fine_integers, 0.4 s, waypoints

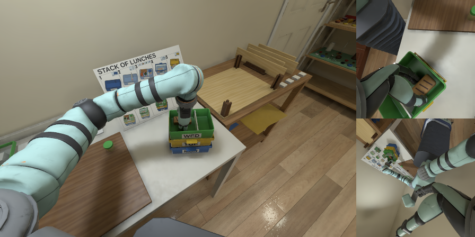R 140 -453 630, 38 83 41, -28 53 -80, 81, tips 13 -10 103, 18 89 104, 3 90 105. L 499 124 148, 60 20 -77, 73 24 63, 38, tips 13 -14 105, 20 -65 105, 5 -65 105. Base. Head 16 42. Camera 135 21 571, 63 21 -75, 28 -96 -4
13967,-45279,62958,-10249,5093,604,8060,1263,-1035,10330,1781,8898,10428,342,8963,10528,49891,12366,14781,15418,21357,7610,3830,1273,-1420,10458,2004,-6507,10539,528,-6512,10538,0,0,0,2809,7272

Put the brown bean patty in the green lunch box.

13930,-45288,62961,-10251,5085,599,8060,1258,-1031,10331,1785,8896,10429,337,8961,10529,49559,12451,18703,15297,21424,7546,3834,1281,-1459,10454,1999,-6532,10538,522,-6468,10536,0,-1,0,2801,7264
